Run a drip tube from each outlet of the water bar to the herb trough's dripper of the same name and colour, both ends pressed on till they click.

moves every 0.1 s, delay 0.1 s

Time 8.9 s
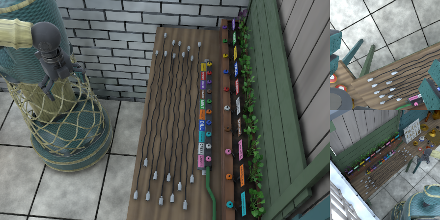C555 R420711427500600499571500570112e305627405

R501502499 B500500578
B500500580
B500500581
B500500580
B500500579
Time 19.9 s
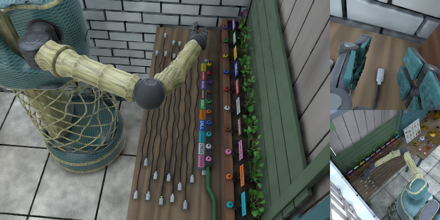C555 R547785574513549586599500485050e485724422

R499514502504501499500
hold
R498502502
hold
hold
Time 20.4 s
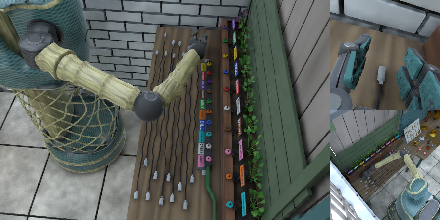C555 R547792574514543589599499485050e483738420

R501505503500501500480
R503510505
R504516508500502500500
R505520509500503500500
R504518507
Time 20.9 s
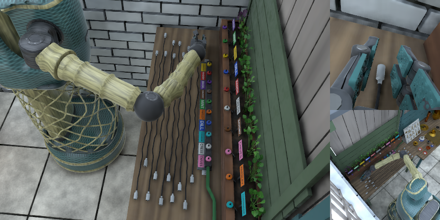C555 R548796576515542589599500483030e484740423

R501514504500501500500
R499510502500501500500
R499506501e501501502
R500502501e500499500
Re499503499
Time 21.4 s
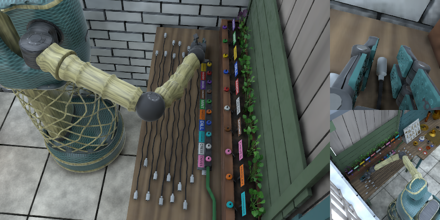C555 R549803578517542589598500481030e485744425

R499501501
hold
hold
R499500501500500500470
hold
hold
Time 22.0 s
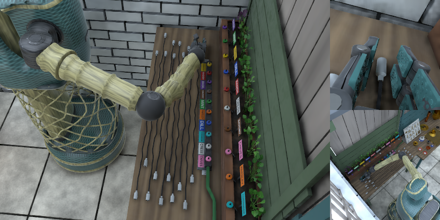C555 R550803578517542589598500481030e485744425

hold
hold
hold
hold
hold
hold
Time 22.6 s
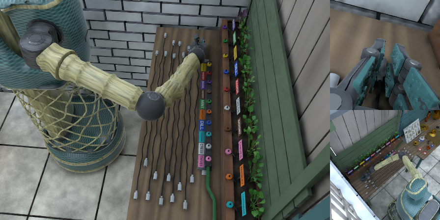C555 R550803578517542589598500481013e485744425

hold
R499496500
R498491499
R498482497499500500500
R497476495498501500500
R497471491495503501500
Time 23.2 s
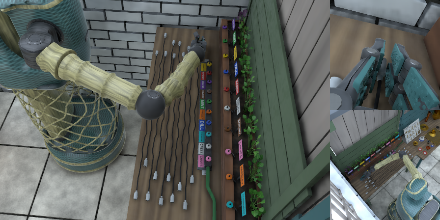C555 R549797577518543589598500480013e485740424

R497470489493505502500e500437498
R496471488492507502500e498431503
R496476488491507503500e496429509
R497479488490507503500e494431514
R497481489490507503500
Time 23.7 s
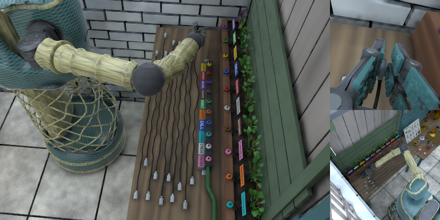C555 R548782570525554580595501470013e484704426

R497481489491507503500
R497479487490508504500e485442519
R497475483487511506500e481445517
R496471480485513507500e479454510
R496469477484514509500e480464503
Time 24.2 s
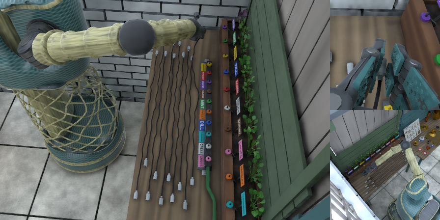C555 R546768560533573560587500451013e474662439

R497469472484518511500e479465505
R498471467484521513500e478464510
R499477463485524514500e481469512
R500483461487525514500e486477511
R501489459489526515500
